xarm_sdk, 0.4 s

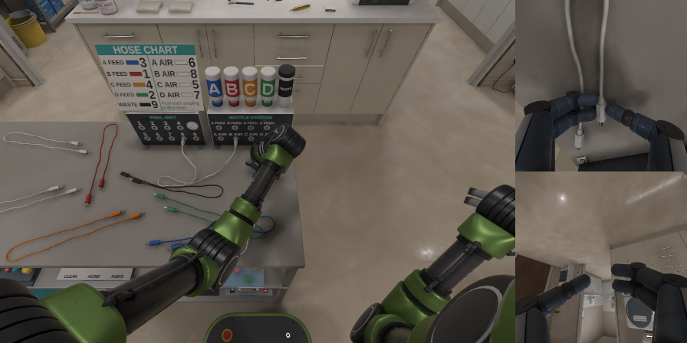R 407 -585 1012, 61 -32 -72, 41 91 -6, 26, tips 0 -22 130, 12 21 131, -12 21 131. L 603 -26 851, 9 -4 -99, 41 91 0, 9, tips 0 14 129, 12 -11 131, -12 -12 131. Base. Head 0 54. Camera 105 -2 1566, 58 0 -81, 0 -100 0
right.set_servo_cartesian([407.3, -585.4, 1011.8, -175.6, 43.8, 158.5])
right.set_gripper_position(176)
right.move_thumb(0.0, -22.0, 129.6)
right.move_index(11.5, 21.1, 130.8)
right.move_middle(-11.5, 21.1, 130.8)
left.set_servo_cartesian([602.6, -26.3, 850.7, -180.0, 5.9, 155.8])
left.set_gripper_position(58)
left.move_thumb(0.0, 13.8, 128.9)
left.move_index(11.5, -11.5, 130.6)
left.move_middle(-11.5, -12.2, 131.0)
base.move(0.0, 0.0, 0.0)
head.move(-0.1, 54.5)

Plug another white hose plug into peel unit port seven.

right.set_servo_cartesian([407.9, -585.4, 1011.4, -175.6, 43.7, 158.6])
right.move_thumb(0.0, -22.4, 129.5)
right.move_index(11.5, 21.7, 130.7)
right.move_middle(-11.5, 21.7, 130.7)
left.set_servo_cartesian([602.3, -26.5, 845.9, -179.9, 5.7, 155.8])
left.set_gripper_position(0)
left.move_thumb(0.0, -5.3, 114.6)
left.move_index(11.5, 3.9, 121.3)
left.move_middle(-11.5, 3.9, 120.7)
base.move(-0.1, 0.0, 0.0)
head.move(0.1, 54.5)
